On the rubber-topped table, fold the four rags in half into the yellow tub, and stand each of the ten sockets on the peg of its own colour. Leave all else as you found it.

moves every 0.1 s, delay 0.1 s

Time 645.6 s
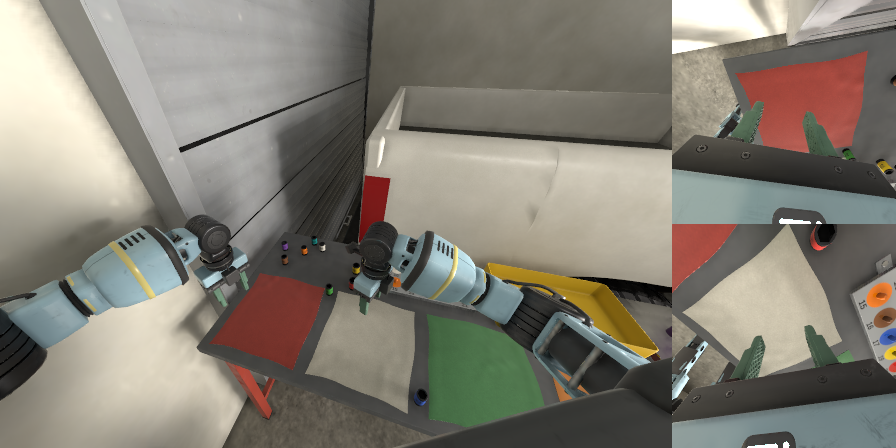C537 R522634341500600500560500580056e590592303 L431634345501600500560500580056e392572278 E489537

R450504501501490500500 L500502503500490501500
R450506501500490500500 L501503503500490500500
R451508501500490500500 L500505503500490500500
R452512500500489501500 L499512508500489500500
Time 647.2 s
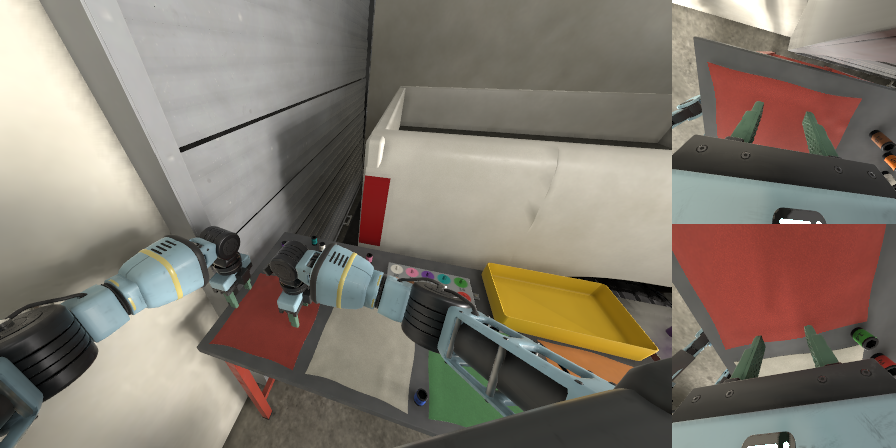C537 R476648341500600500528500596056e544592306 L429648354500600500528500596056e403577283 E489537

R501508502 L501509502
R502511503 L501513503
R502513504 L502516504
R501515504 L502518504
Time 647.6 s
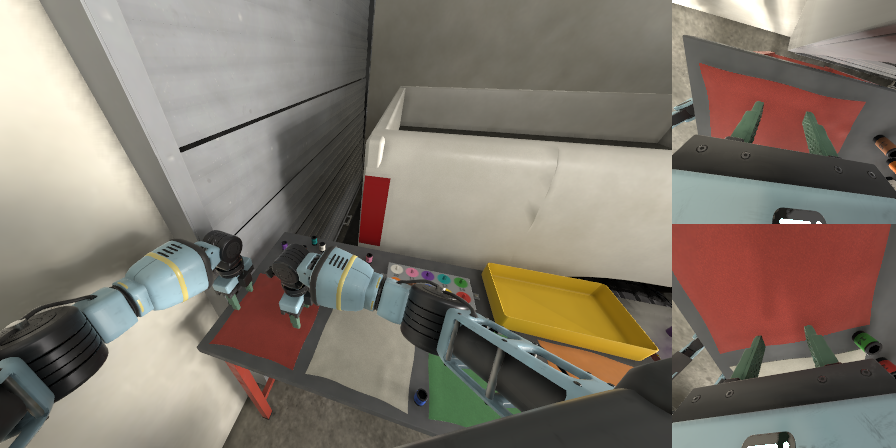C537 R476652342500600500528500596056e543592305 L429652355500600500528500596056e405579283 E489537

R501515503 L501517503
R501513502 L501515502500500500500
R500509501 L501510501
R500505500 L500506500
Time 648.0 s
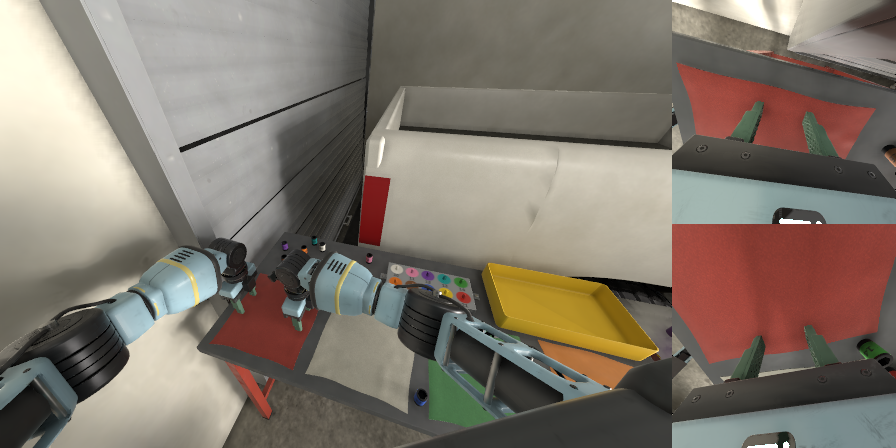C537 R477658343500600500528500596056e542594304 L430659356500600500528500596056e411582284 E489537

R500502500 L500503500
R500501500
L500500500
hold
hold
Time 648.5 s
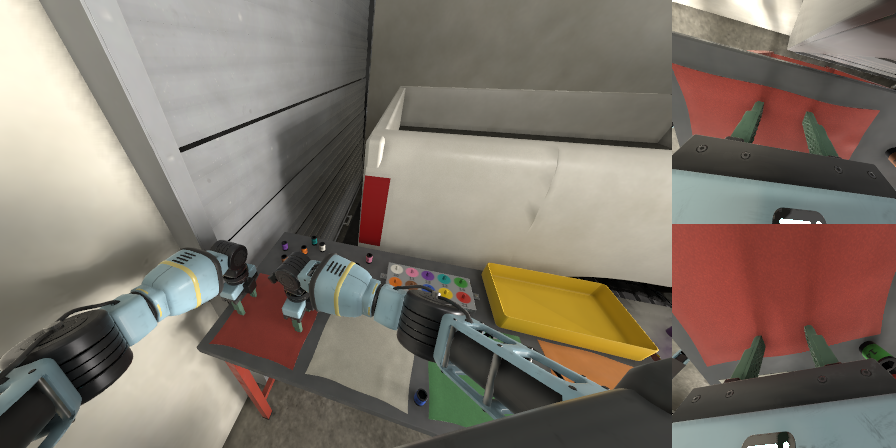C537 R476659343500600500528500596056e541594303 L430660356500600500528500596056e412583284 E489537

R500501500
L500501500
R500502500 L500503500
R500503500 L500504500
R500504500 L500504500
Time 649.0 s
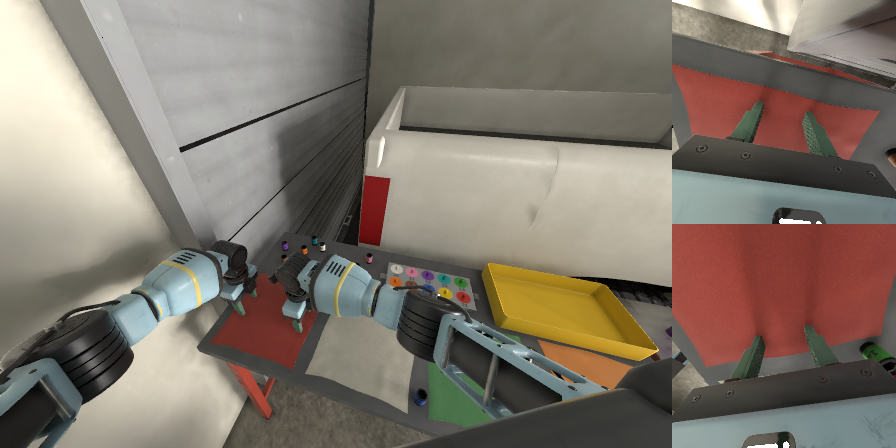C537 R476659344500600500528500596056e541594303 L429661356500600500528500596056e412583284 E489537

hold
R500504500 L500505500
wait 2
R500503500500500500497 L500503500499500500497
hold
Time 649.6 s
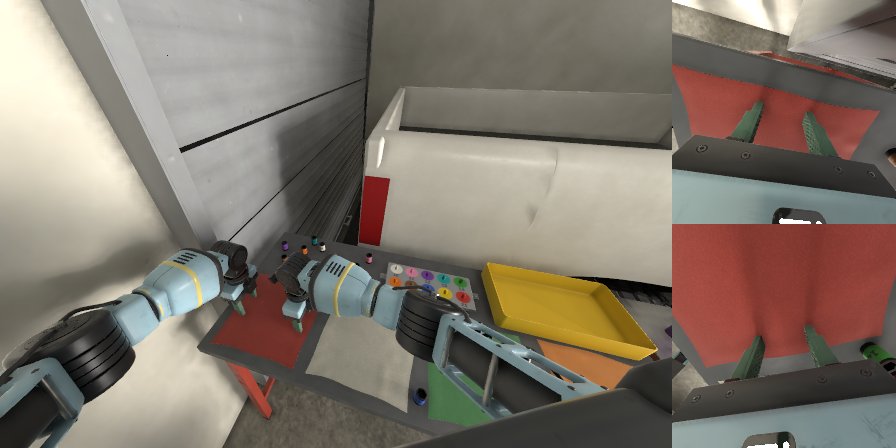C537 R476659344500600500528500596056e541594304 L429661356500600501528499596056e412583285 E489537

R500502500500500500497 L500502500
L500502499500500500497
R501502501500500500497
L500502499499500499497
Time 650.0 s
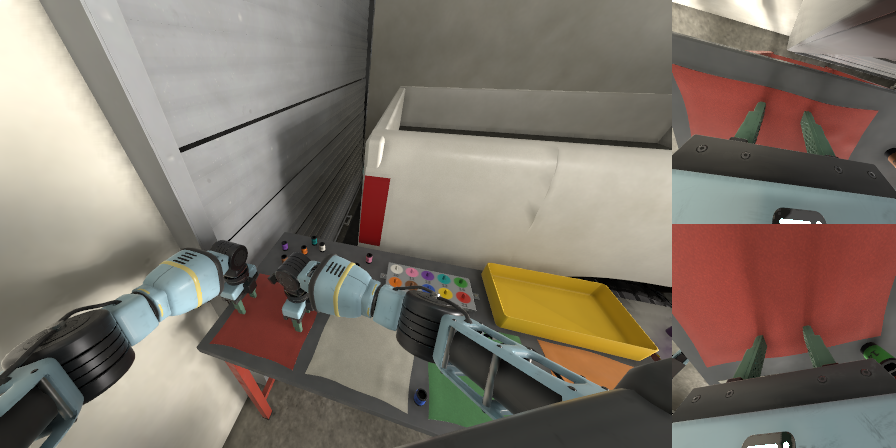C537 R476659343500600500527500596052e541594303 L430661356500600501528500596051e412583285 E489537

R500502500500500500497
L500502499500500500497
R500503500500500500497
L499502499499500500497
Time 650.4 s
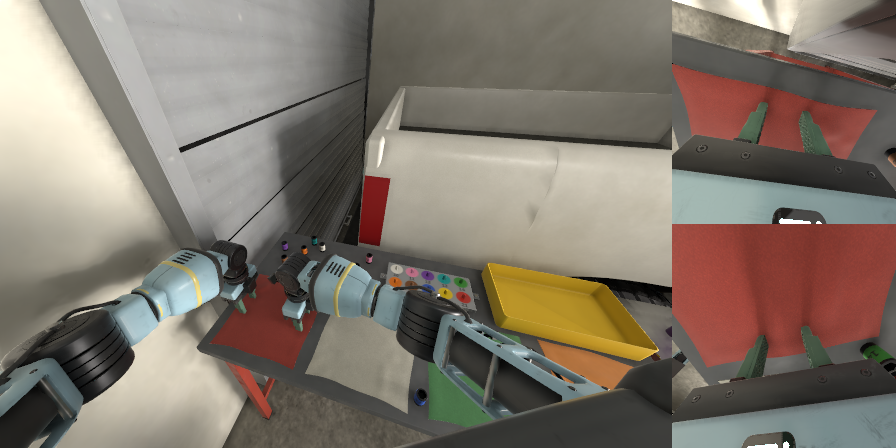C537 R476659343500600500527500596047e541594303 L430661356500600501528499596045e412583284 E489537

R501502500500500500497
L500502500500500500497
R501503500500501500497
L500502499500500500497
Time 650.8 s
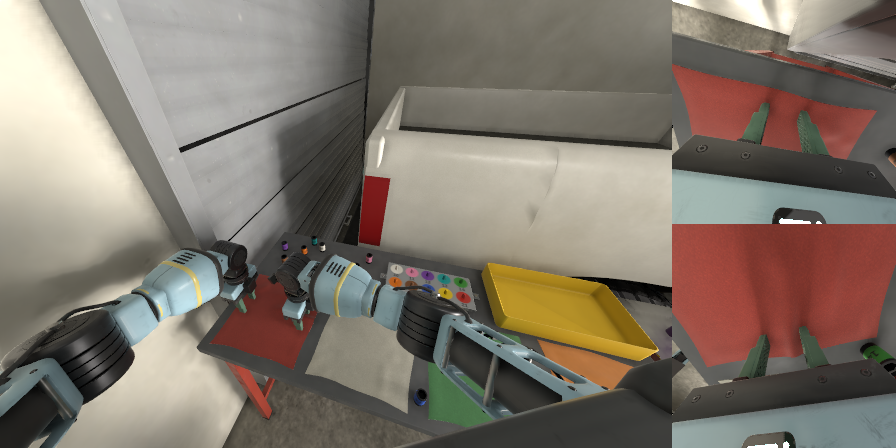C537 R476659343500600500527500596042e541594303 L430661356500600501528499596040e412583284 E489537

R500503500500500500497
L500502500499500500497
R501502500500500500497
L500502500500500500497
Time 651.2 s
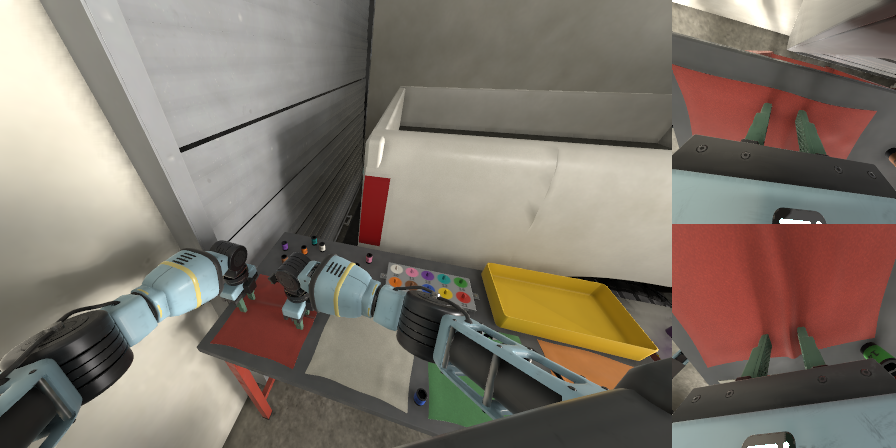C537 R476659343500600500527500596037e541595303 L430661356500600500528500596035e412583285 E489537

R501503501500500500497
L499502499500500500497
R501502500500500500497
L500502500499499500497
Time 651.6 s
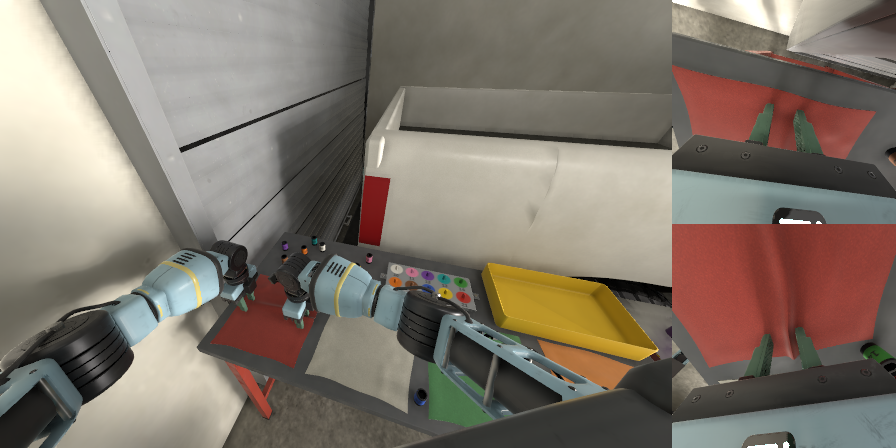C537 R476659343500600500527500596032e541595303 L430661356500600501528499596029e412583284 E489537

R501503501500500499497
L500502500500500500497
R501502500500501500497
L499502499500500500497
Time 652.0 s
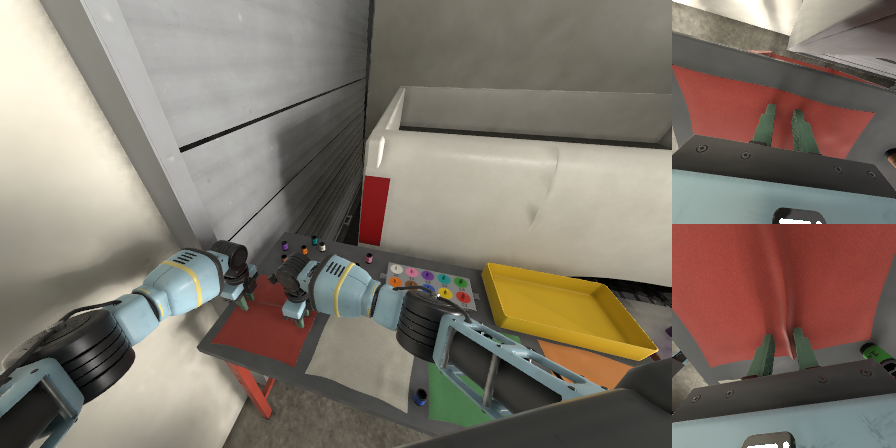C537 R476659343500600500527500596027e541594303 L430661356500600500527500596024e412583285 E489537

R501503501500500500497
L500502500499500500497
R501503500500500500497
L500502500500500500497
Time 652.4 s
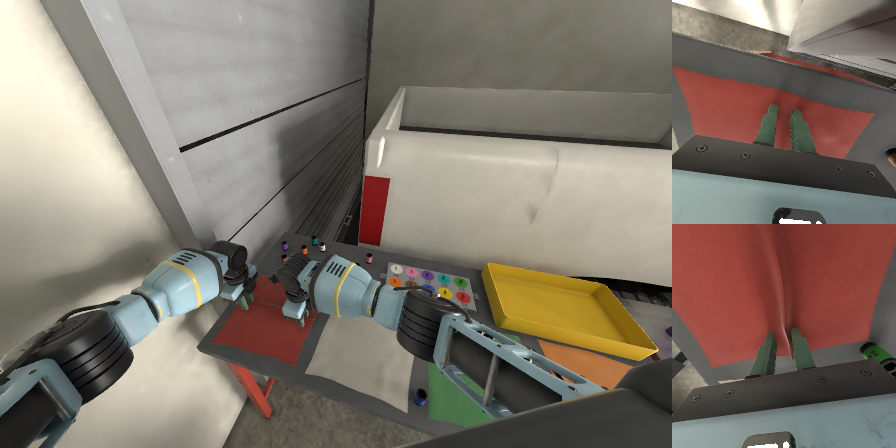C537 R476659344500600500527500596023e541595304 L430661356500600500528500596019e412583285 E489537

R501503500500500500497
L499502499500500500497
R501503500500500499497
L500502500499500500497
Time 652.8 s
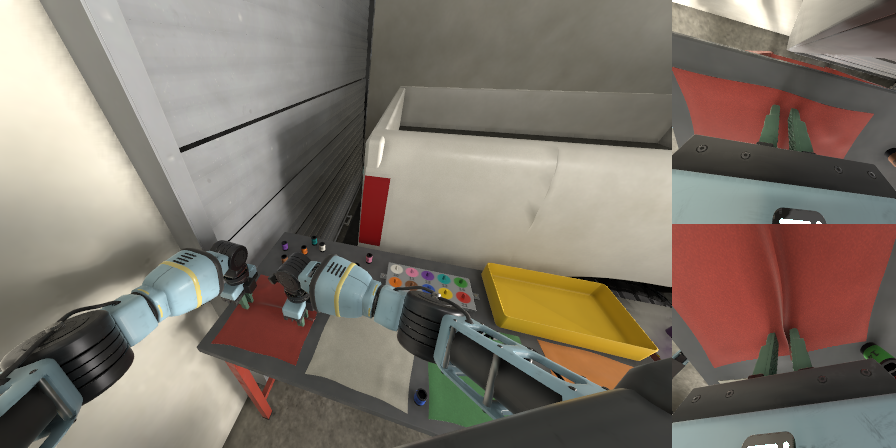C537 R476659343500600501527500596018e541595303 L430661356500600501528499596013e412583284 E489537

R501503501499500500492
R501502501499500500492 L500500500500500499505
L500499500
R500502499500501500495 L500497500500500500500
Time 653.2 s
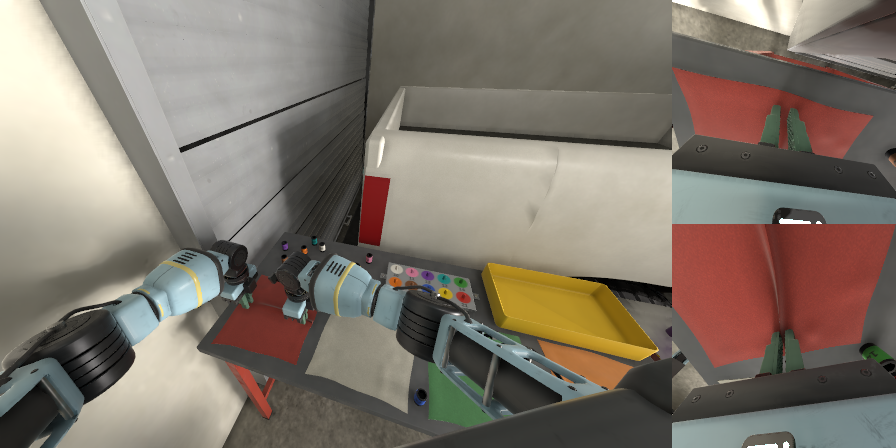C537 R476659344500600500527500596006e541594303 L429661356500600500528500596016e412583284 E489537

L500495500
R500502499500500500500
hold
hold
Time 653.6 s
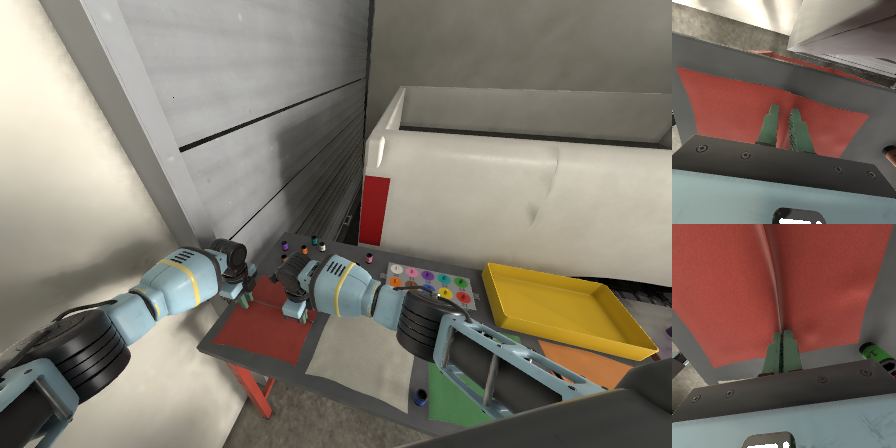C537 R476659344500600500528500596002e541594303 L430659356500600500528500596016e411582284 E489537

hold
L500501499500500500540
L499501499500500500540
L499500498500500500540
L499500498500500500540
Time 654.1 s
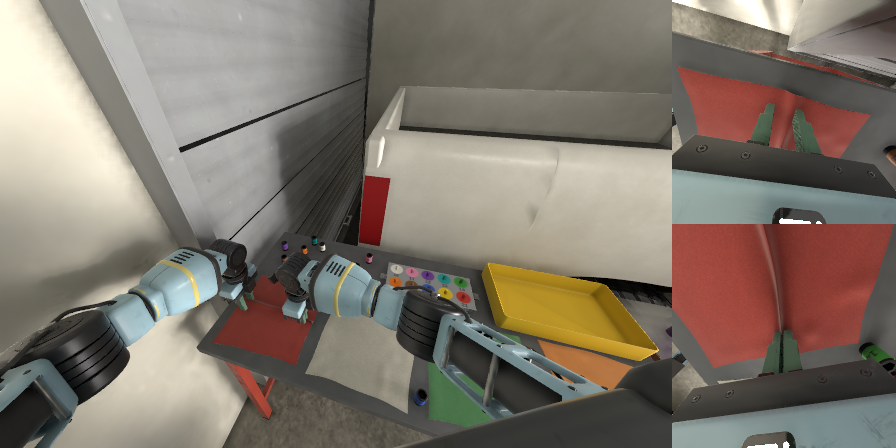C537 R476659344500600500527500596002e541594303 L429659356500600500528500596034e411582284 E489537

hold
hold
L500502500
hold
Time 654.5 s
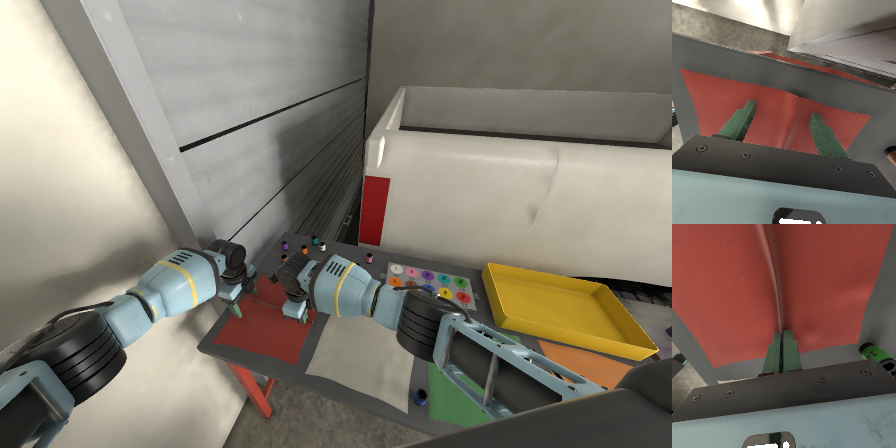C537 R476659344500600500527500596002e541594303 L429659355500600500528500596074e410583284 E489537

L501503500
L500504500
L500504500
L500503500
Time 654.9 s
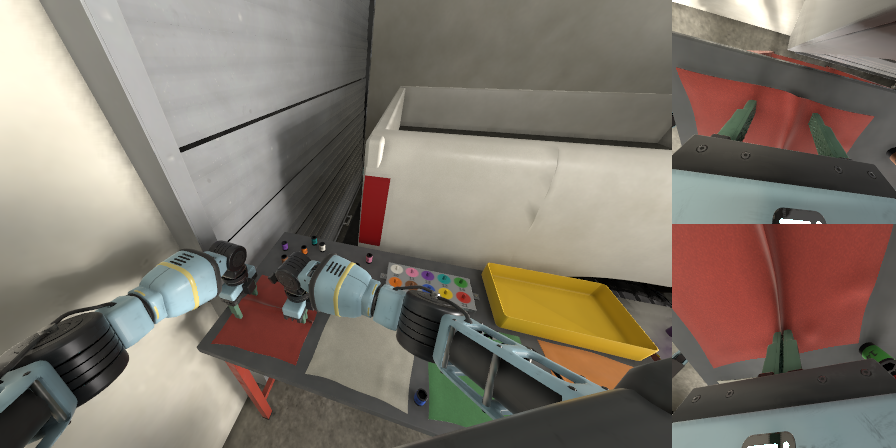C537 R476659344500600500527500596002e541594303 L429661355500600500528500596074e410583284 E489537

hold
hold
L499503500499500500497
hold
hold
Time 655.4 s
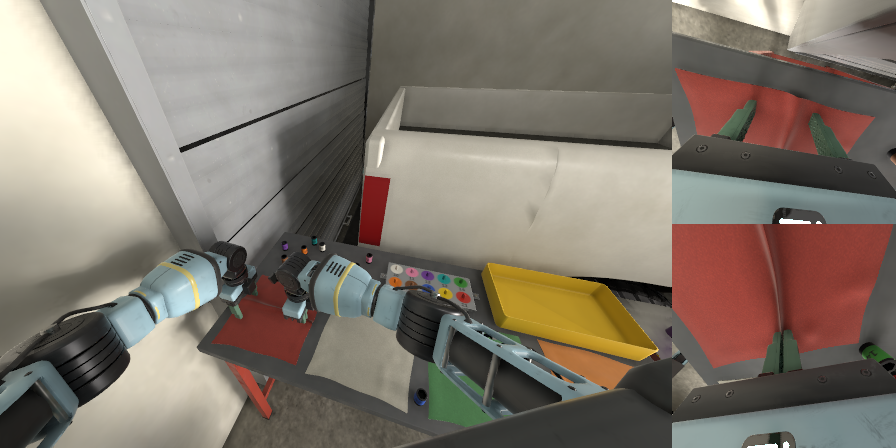C537 R476659344500600501527499596002e541594303 L429661355500600500528500596073e411583284 E489537

L499503499500500500497
hold
L499503499499499500497
hold
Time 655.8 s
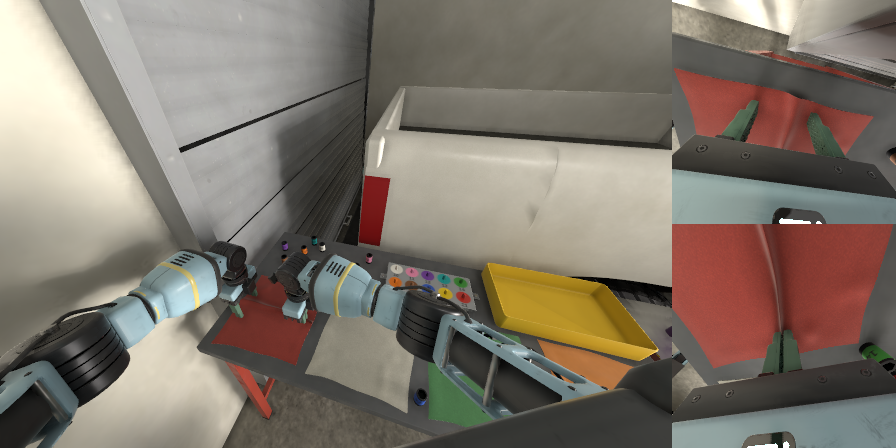C537 R476659344500600500527499596002e541594303 L429661355500600501528499596069e411583284 E489537

L499503499500500500497
L499503499
L499503499499500500497
hold
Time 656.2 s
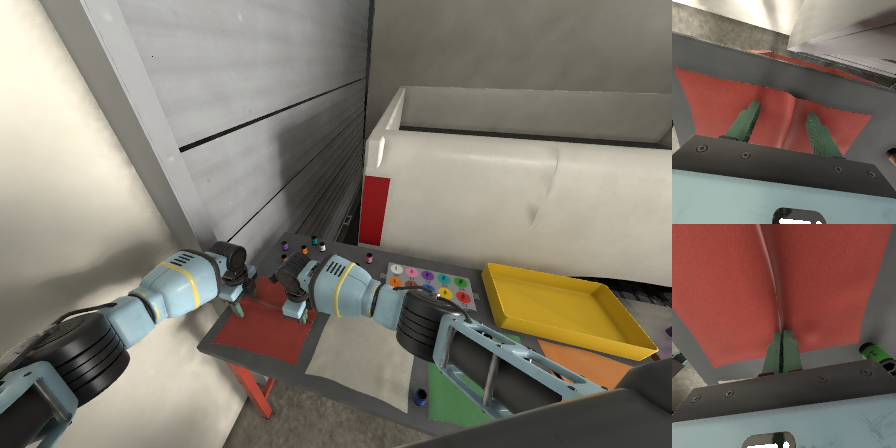C537 R476659344500600500527499596002e541594303 L429661355500600501528499596064e411583284 E489537

L499503499500500500497
hold
L499503499499500500497
hold
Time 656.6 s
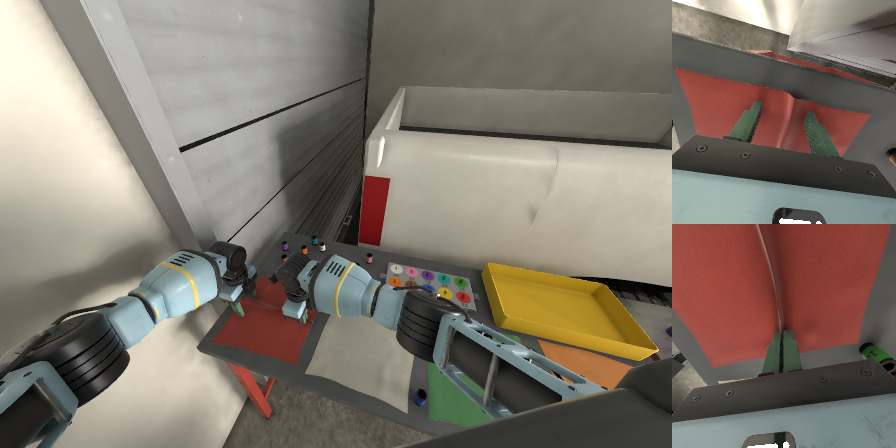C537 R476659344500600500527500596002e541594303 L429661355500600501528499596059e411583284 E489537

L499503499500500500497
hold
L499503499499500500497
hold
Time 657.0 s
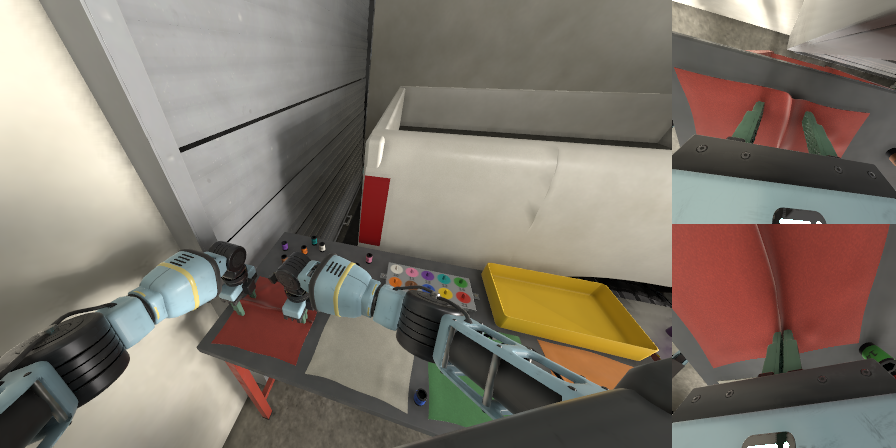C537 R476659344500600500527500596002e541594303 L429661355500600501528499596054e411583284 E489537

L500503499500500500497
hold
L499503499499500500497
hold
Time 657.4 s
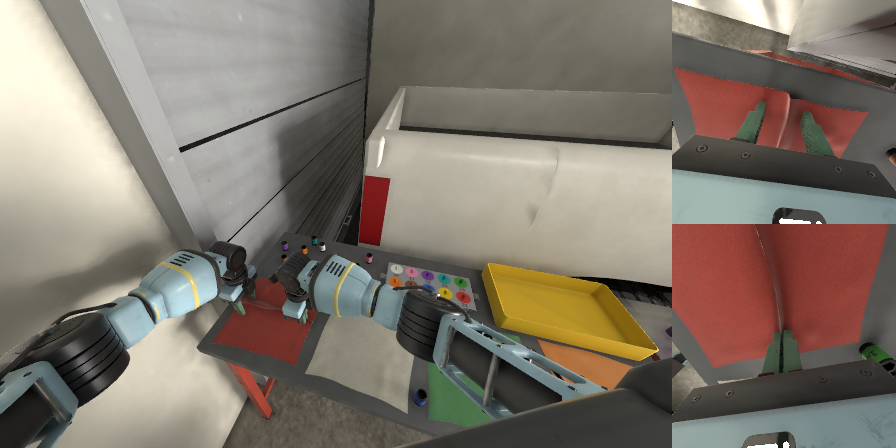C537 R476659344500600500527500596002e541594303 L429661355500600501528499596049e411583284 E489537

L500503499500500500497
hold
L499503499499500500497
hold
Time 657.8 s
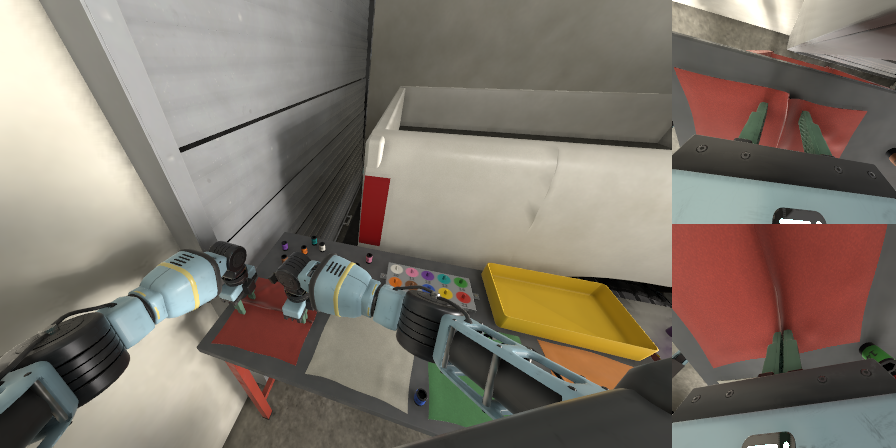C537 R476659344500600500527500596002e541594303 L429661355500600501528499596044e411583284 E489537

L500503499500500500497
hold
L499503499499500500497
hold
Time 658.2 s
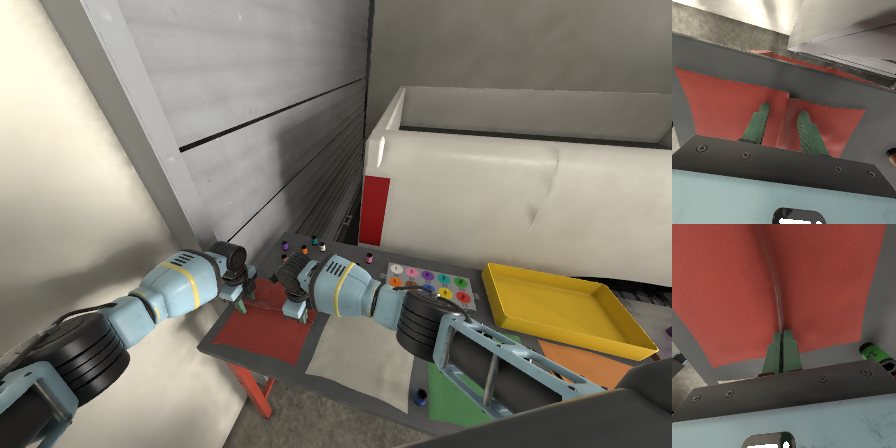C537 R476659344500600500527500596002e541594303 L429661355500600501528499596040e411583284 E489537

L500503499500500500497
hold
L499503499499500500497
hold
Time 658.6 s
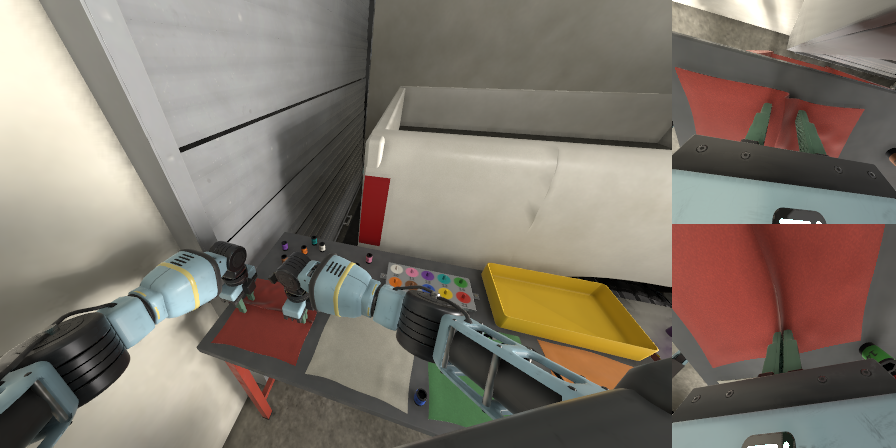C537 R476659344500600500527500596002e541594303 L429661355500600501528499596035e411583284 E489537

L500503499500500500497
hold
L499503499499500500497
hold
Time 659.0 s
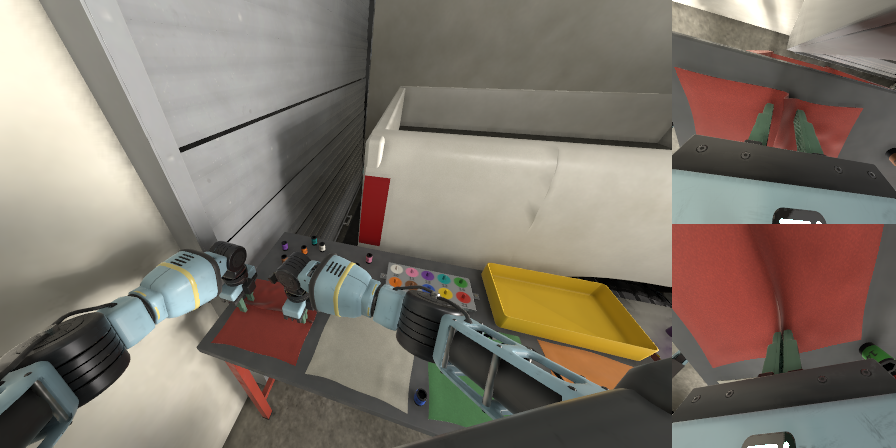C537 R476659344500600500527500596002e541594303 L429661355500600501528499596030e411583284 E489537

L499503499500500500497
hold
L499503498499500500497
hold
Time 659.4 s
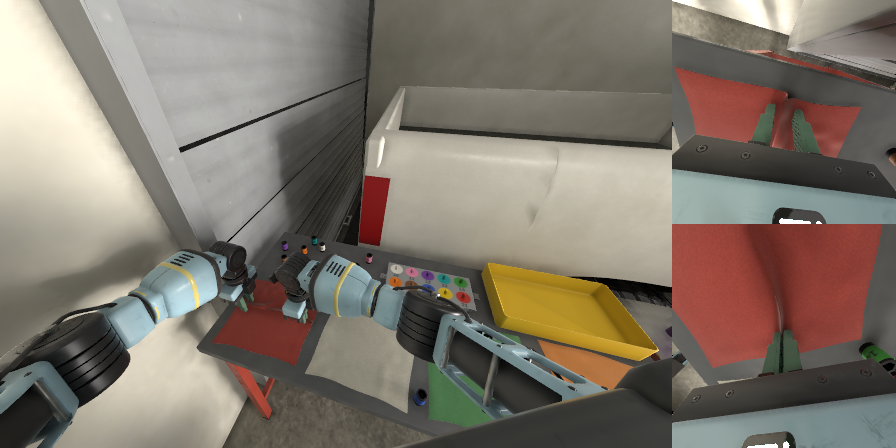C537 R476659344500600500527500596002e541594303 L429661355500600501528499596025e411583284 E489537

L500503499500500500497
hold
L499503499499500500497
hold
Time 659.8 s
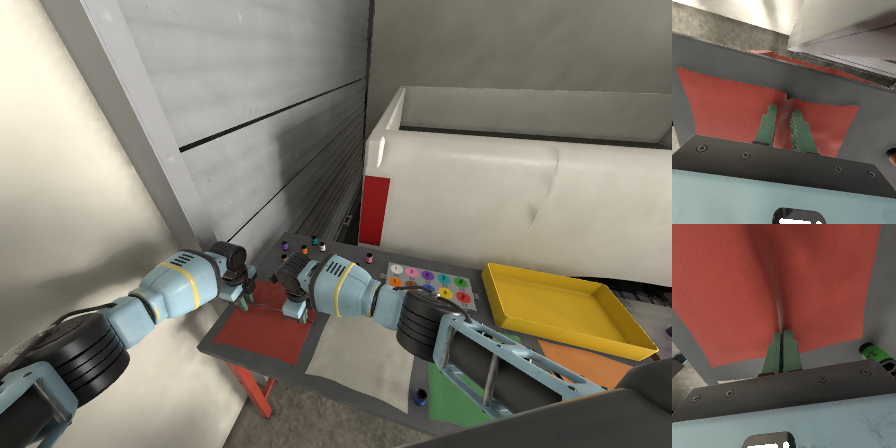C537 R476659344500600500527500596002e541594303 L429661355500600501528499596020e411583284 E489537

L500503499500500500497
hold
L499503499499500500497
hold
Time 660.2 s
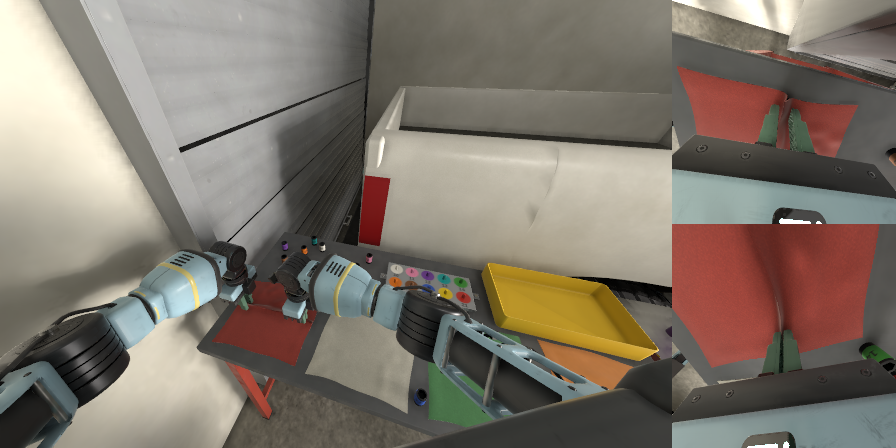C537 R476659344500600500527500596002e541594303 L429661355500600501528499596016e411583284 E489537

L499503499500500500497
hold
L499503499499500500497
hold
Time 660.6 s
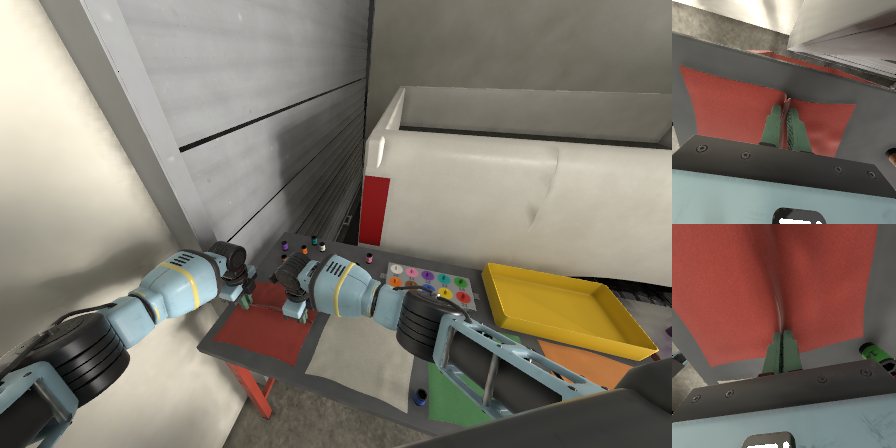C537 R476659344500600500527500596002e541594303 L429661355500600501528499596011e411583284 E489537

L500503499500500500497
hold
hold
hold
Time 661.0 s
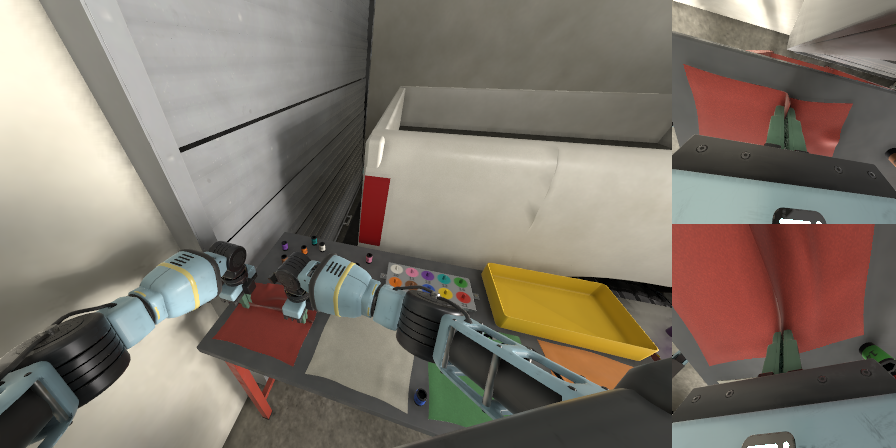C537 R476659344500600500527500596002e541594303 L429661355500600501527499596003e411583284 E489537

hold
L500503500499500500511
L500503501
L501503502
L501502503
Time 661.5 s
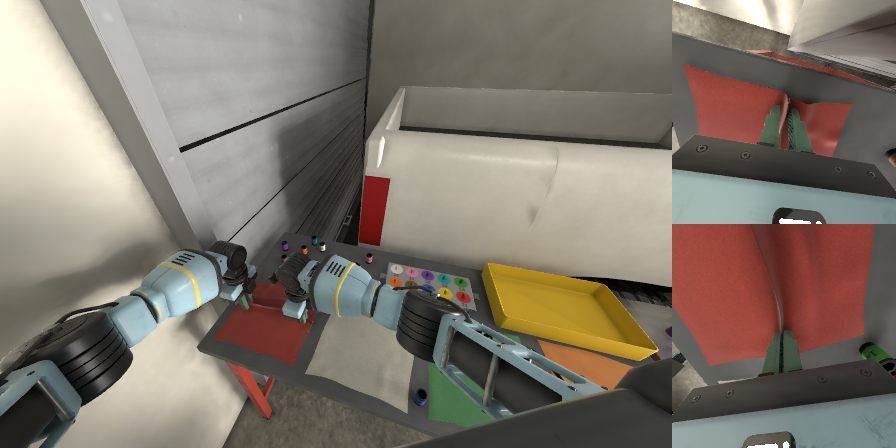C537 R476659344500600501527499596002e541594303 L429661356500600500527500596013e412583284 E489537

hold
hold
hold
L501503502500500500511
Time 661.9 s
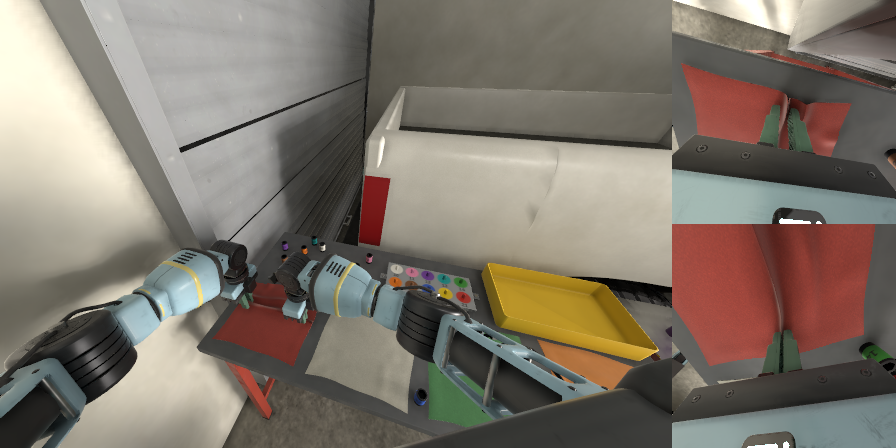C537 R476659344500600500527499596002e541594303 L430661356500600500527500596013e413583285 E489537

L501503504
hold
hold
hold
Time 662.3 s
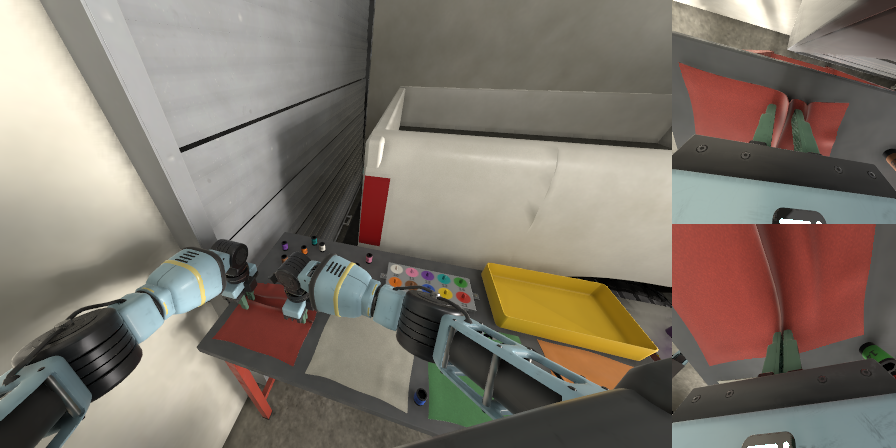C537 R476659344500600501527499596002e541594303 L430661357500600500527500596024e414583285 E489537

hold
hold
L501503503500501500510
L502503504
L502503503
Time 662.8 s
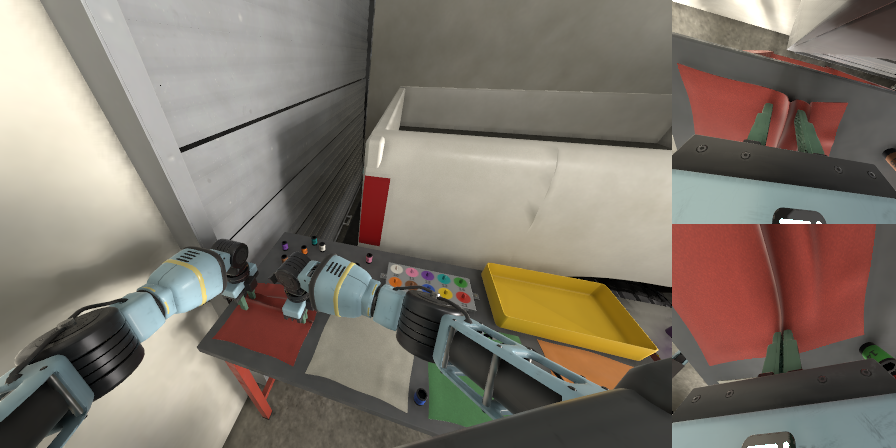C537 R476659344500600501527499596002e541594304 L430661358500600500528500596032e415583286 E489537

hold
hold
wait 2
L501503503500500500512
L502503504
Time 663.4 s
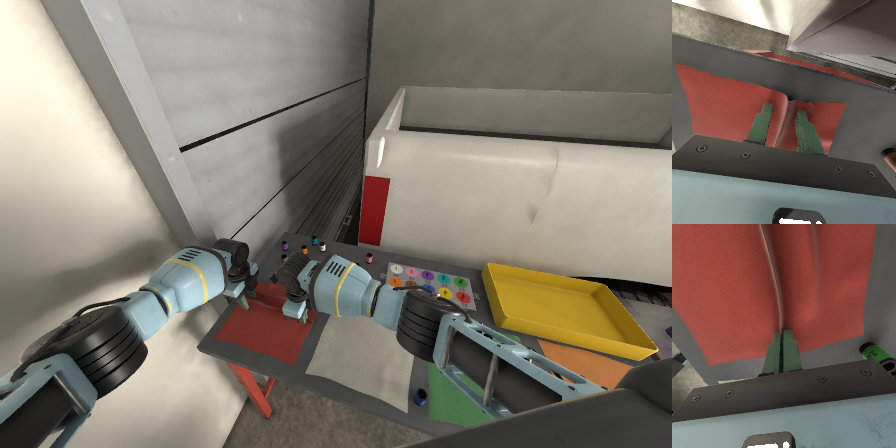C537 R476659344500600501527499596002e541594304 L430661358500600500528500596033e416583286 E489537

hold
hold
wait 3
L501501501500500499497
L501498500
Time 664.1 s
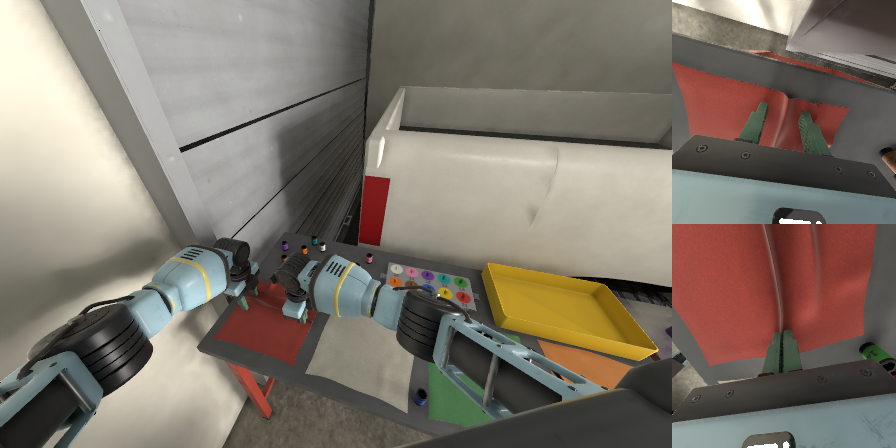C537 R476659344500600501527499596002e541594303 L430661359500600500528500596045e418582287 E489537

L499497498500500500497
L498496496
L498498494
L498501493
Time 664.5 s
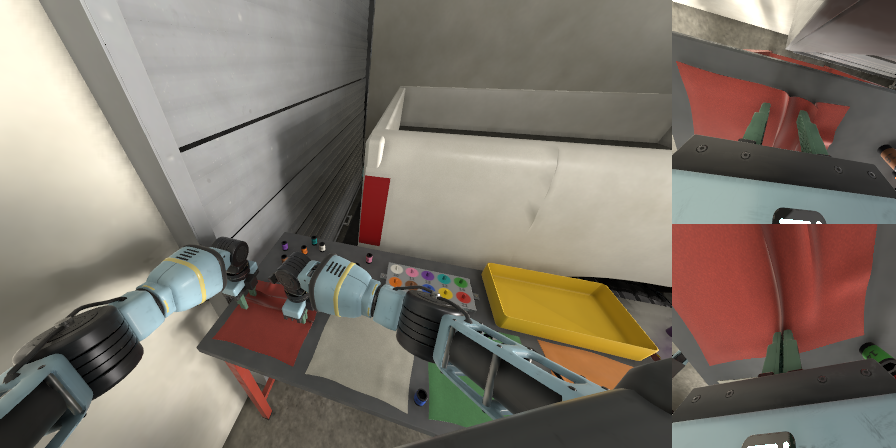C537 R476659344500600500527500596002e541594303 L430659358500600501528499596039e415582286 E489537

L499503495
L499504497
L500504499500500500503
L500504500
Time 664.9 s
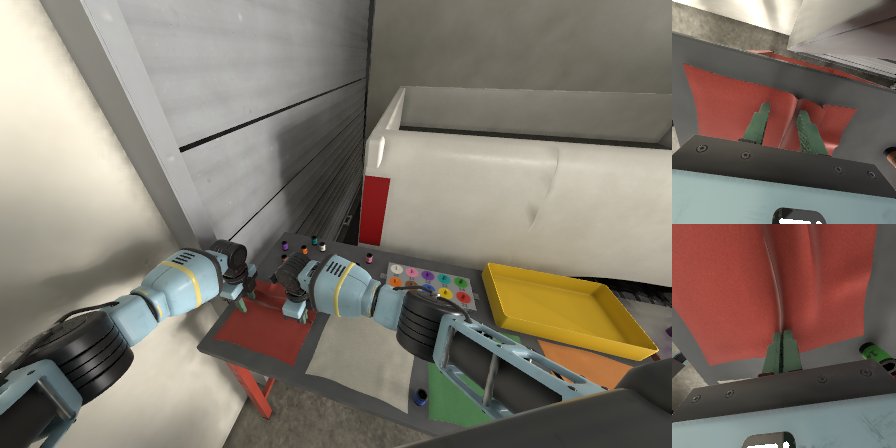C537 R476659344500600500527500596002e541594303 L430660356500600500528500596039e412583284 E489537

L500503500
L500502500500500500497e501497502
hold
hold
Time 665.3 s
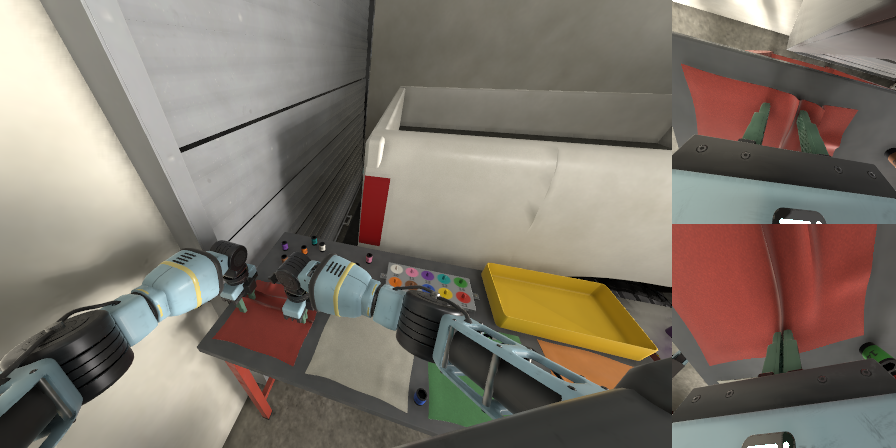C537 R476659344500600500527500596002e541594303 L429661356500600501528499596039e412583284 E489537

hold
hold
L500502500499500500497
hold
L500502500500500500497
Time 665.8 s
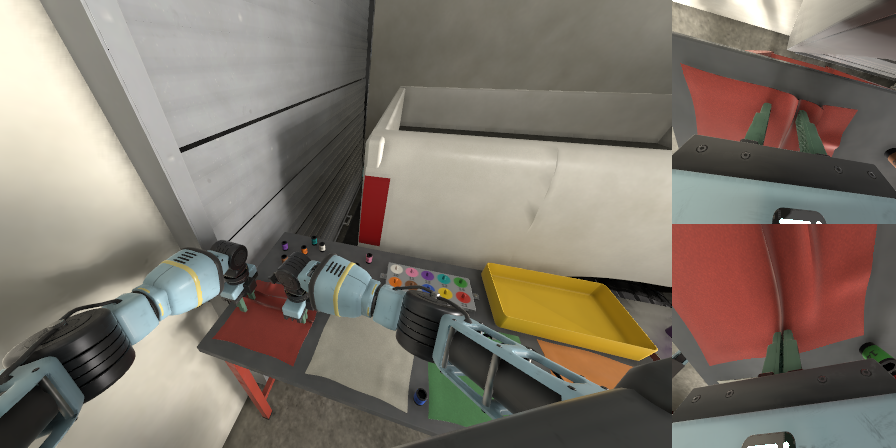C537 R476659344500600500527500596002e541594303 L430661356500600500528500596036e412582285 E489537

hold
L499502499499500500497
hold
L500502499500500500497
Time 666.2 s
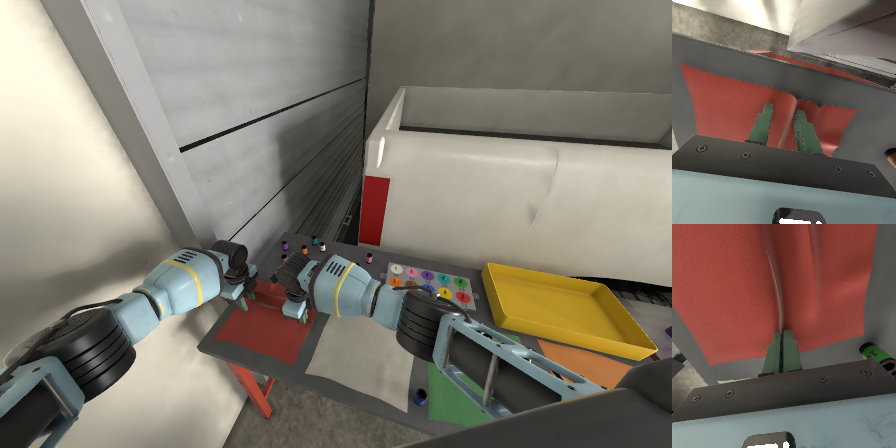C537 R476659344500600500527500596002e541594303 L430661356500600500528500596031e413582285 E489537

hold
L499502499499500500497
hold
L500502499500500500497
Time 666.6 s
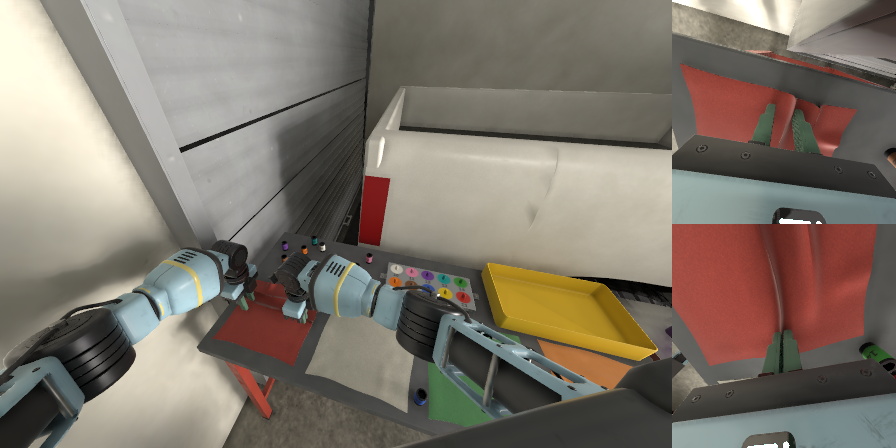C537 R476659344500600500527500596002e541594303 L430661356500600500528500596025e413582285 E489537

hold
L499502499499500500497
hold
L500502499500500500497
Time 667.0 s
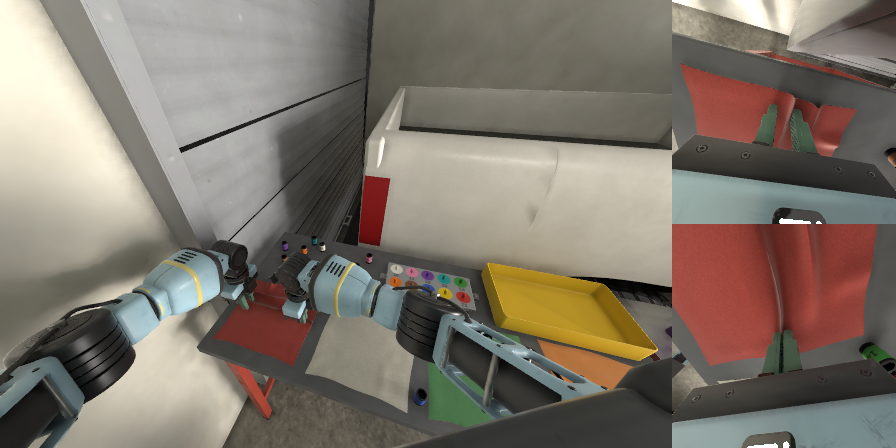C537 R476659344500600500527500596002e541594303 L430661356500600500528500596020e413582285 E489537

hold
L499502499499500500497
hold
L500502499500500500497
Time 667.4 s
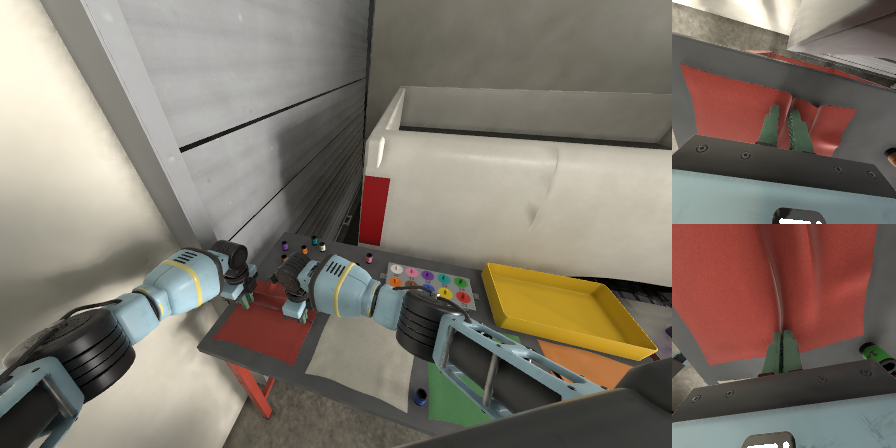C537 R476659344500600500527500596002e541594303 L430661356500600500528500596015e412582285 E489537

hold
L499502499499500500497
hold
L499502499499500500497
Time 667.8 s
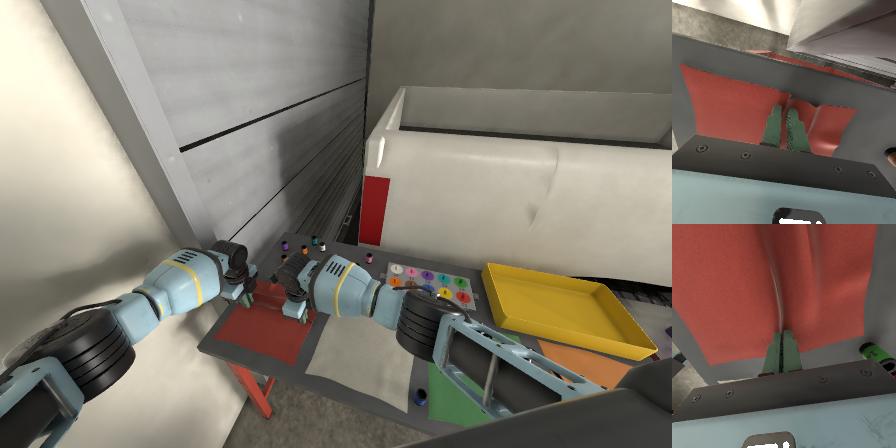C537 R476659344500600500527500596002e541594303 L430661356500600501528499596009e412582285 E489537

hold
L499502499500499500497
hold
L499502498499500500500
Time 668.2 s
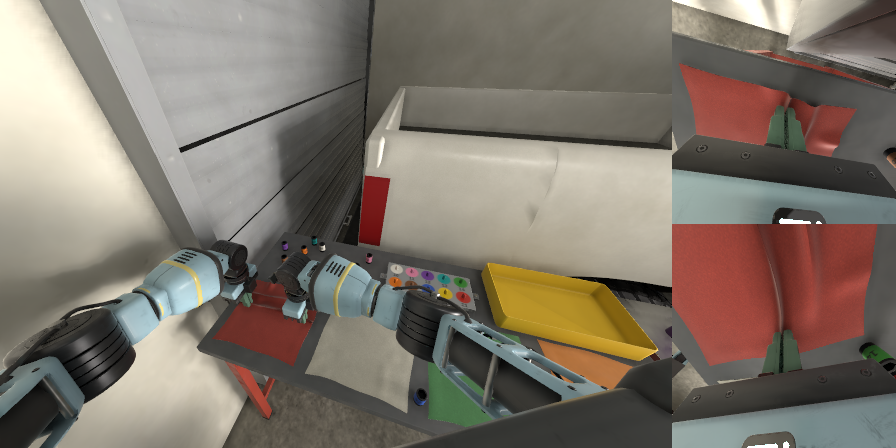C537 R476659344500600500527500596002e541594303 L430661357500600501527499596002e412582285 E489537

hold
L499502499
L500502500500500500507
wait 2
L500502501
